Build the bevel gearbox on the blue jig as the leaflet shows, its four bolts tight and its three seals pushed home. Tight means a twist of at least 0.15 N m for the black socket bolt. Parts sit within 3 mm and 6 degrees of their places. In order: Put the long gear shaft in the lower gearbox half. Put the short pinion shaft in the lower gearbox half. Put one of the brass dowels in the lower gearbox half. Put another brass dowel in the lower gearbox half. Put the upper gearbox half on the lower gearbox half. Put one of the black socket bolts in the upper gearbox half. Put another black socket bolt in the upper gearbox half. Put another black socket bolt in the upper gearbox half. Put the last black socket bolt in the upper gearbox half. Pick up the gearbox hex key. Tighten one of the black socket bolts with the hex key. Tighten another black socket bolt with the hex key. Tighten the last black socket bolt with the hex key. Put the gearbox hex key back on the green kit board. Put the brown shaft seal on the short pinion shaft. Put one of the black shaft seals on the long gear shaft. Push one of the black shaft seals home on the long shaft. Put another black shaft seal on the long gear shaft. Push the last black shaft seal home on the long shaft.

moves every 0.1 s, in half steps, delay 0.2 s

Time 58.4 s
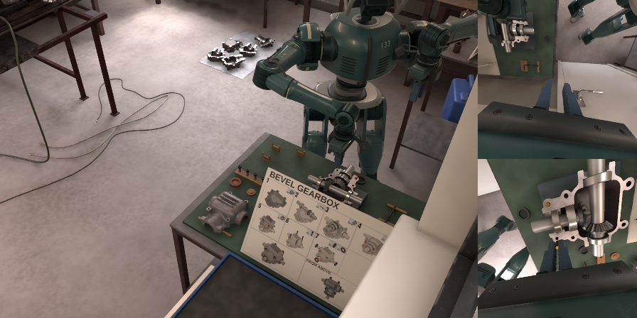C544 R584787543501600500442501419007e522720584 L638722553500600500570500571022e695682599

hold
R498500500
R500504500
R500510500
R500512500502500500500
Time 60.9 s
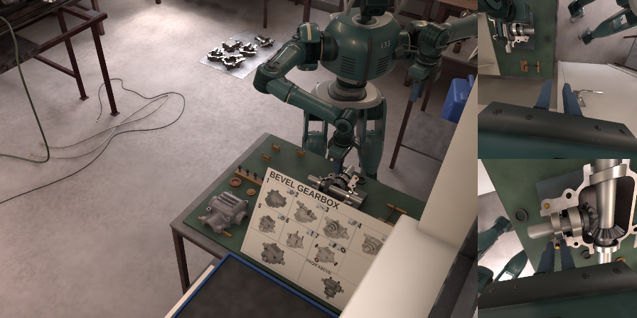C544 R584793543501600501442501419016e522723583 L638722553500600500570501571022e695682599

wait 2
R500488500
R500472500
R500456500
R494450501500500500531
R463454503496500499500
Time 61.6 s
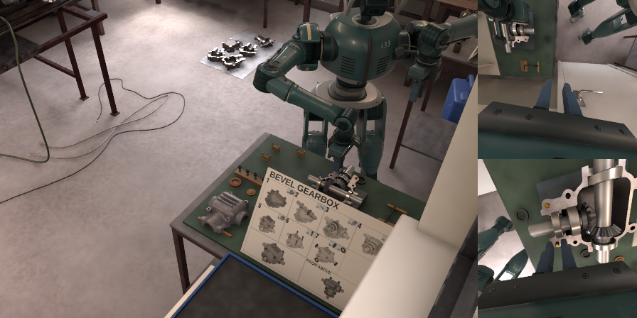C544 R584790542501600501442501419016e522722583 L638722553500600500570501571022e695682599

R427466506494502497500
R405480508493502495500
R398490509493502493500
R398496509493500493500
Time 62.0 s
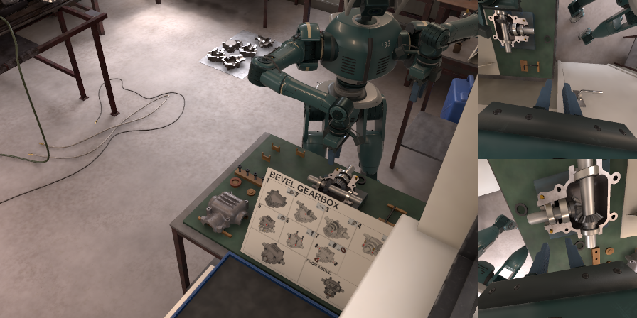C544 R577781543502600498442500419036e515719588 L638722553500600500570501571022e695682599

R398500509493502495500e433512570
R399502507493502495500e441514570
R399502505493502495500e447516571
R400504499493502495500e457520565
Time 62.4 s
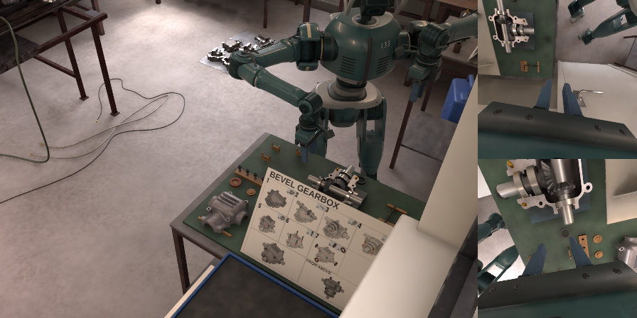C544 R555779545507600493441498419047e499721602 L638722553500600500570501571022e695682599

R400506493493502495500e466518557
R401510485493500495500e474516548
R403512475493500495500
R407516465493502495500
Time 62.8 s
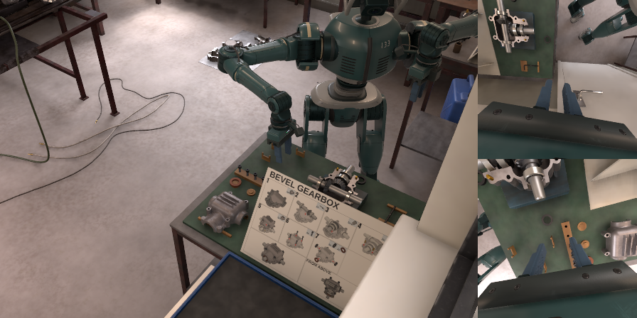C544 R534780545511599487440497420047e489725616 L638722553500600500570501571022e695682599

R411518456491502494500
R416522449491502494500
R422524442493502495500
R427524437493502495500
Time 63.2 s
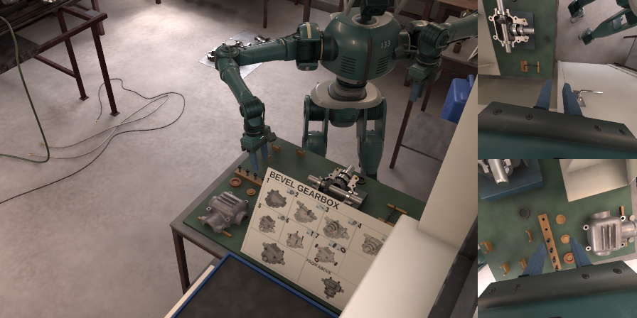C544 R514783538516597482439495421047e487728620 L638722553500600500570501571022e695682599

R430526433491502494500
R433524436493500495500
R437522439495500495500
R458516455
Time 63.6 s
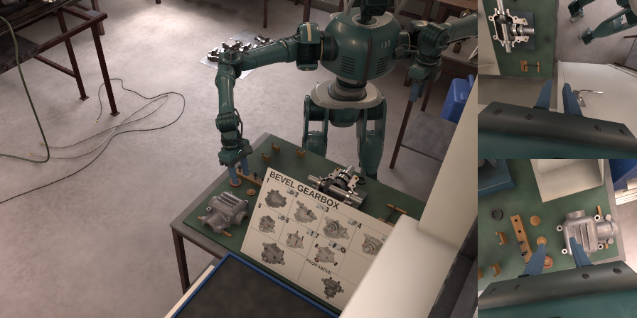C544 R498788525520595477438494422047e491731613 L638722553500600499570501571022e695682599

R484508478
hold
hold
R498524498500502502500
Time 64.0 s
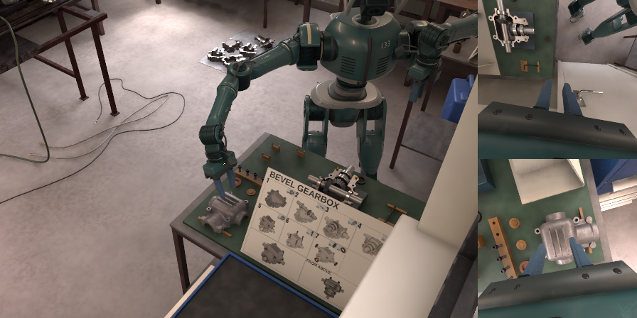C544 R488792516522594475438494422047e498734602 L638722552500600500570501571022e695682599

R497548495499502504500
R498552498
R500538500
R500520500
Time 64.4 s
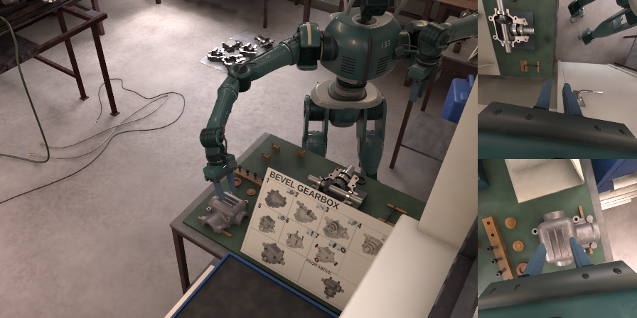C544 R488797516520594474437492423047e499736601 L638722553500600500570501571022e695682599

hold
hold
R500500500500500500460
R500500500500500500460
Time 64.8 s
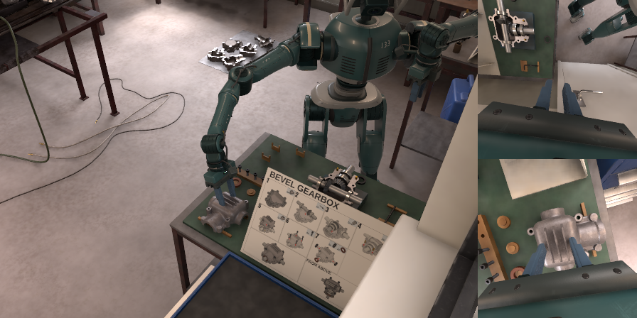C544 R488802516520595474437492423047e499738601 L638722553500600500570501571022e695682599

R498500500500500500460
R500502498500500500464
hold
hold
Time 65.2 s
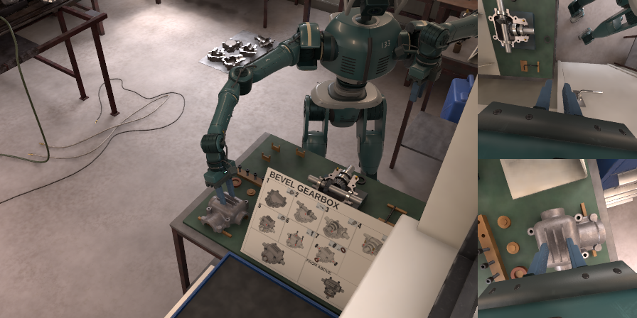C544 R488801516520594474437492423036e499738601 L638722553500600500570501571022e695682599

R500480500
R500456502502506500500
R508428512509528498500e484456517 Le500500500
R519414528515552495500
R532420547518564493500
R541436559519566496500
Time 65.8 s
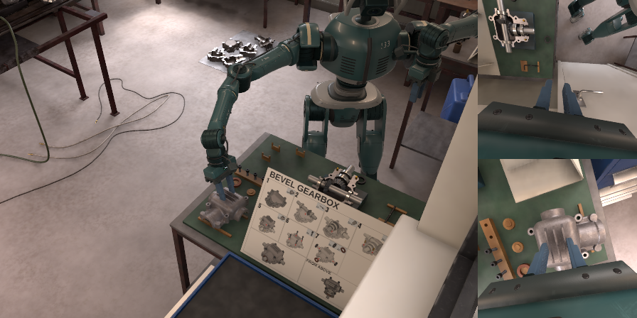C544 R488794516518595476431495428036e498733602 L637722552500600500570500571022e695682599

R548452567517566495500
R550458569517564495500
R551460573515566497500
R556460570515566499500
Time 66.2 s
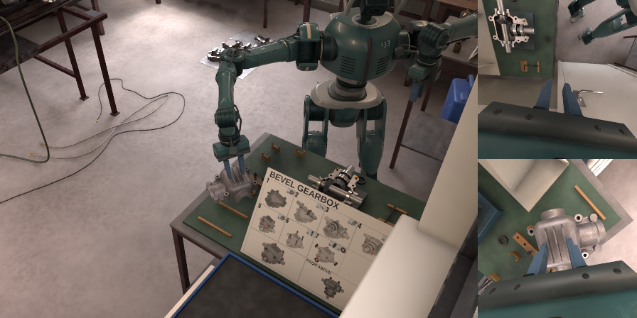C544 R497781528512598481406505468036e491726613 L637722552500600500570500571022e695682599

R563464563514566501500
R571466553512568500500
R581470534512568502500e508476489
R588474517511566504500
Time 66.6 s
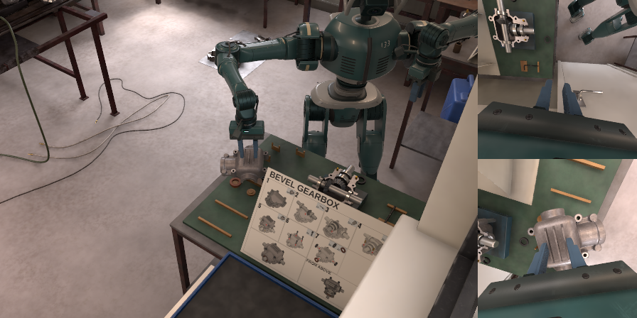C544 R508774542506599488402508516036e487724621 L637722553500600500570500571022e695682599

R594478500509568506500
R594484486507568505500
R592490475507568505500
R590492469507568507500e564468423
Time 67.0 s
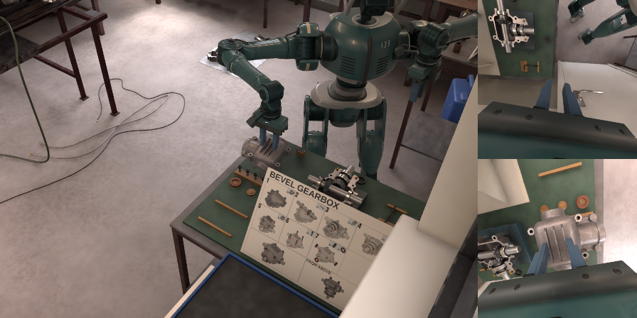C544 R526769547499600494421502562036e491719615 L638722553500600500570500571022e695682599

R589494464504568509500e574466425
R585494462502566511500e579472428
R584494457502568511500e587480429
R583498453502568513500e597486433
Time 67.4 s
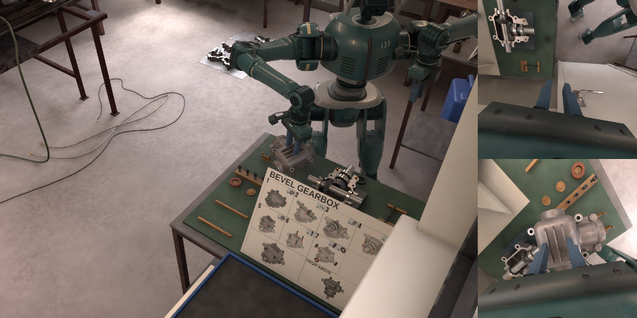C544 R545768541493600502460496592036e504712600 L638722552500600500570500571022e695682599

R579500448499568514500e606490437
R578500446499566514500
R576500446497564516500
R576502448497562516500
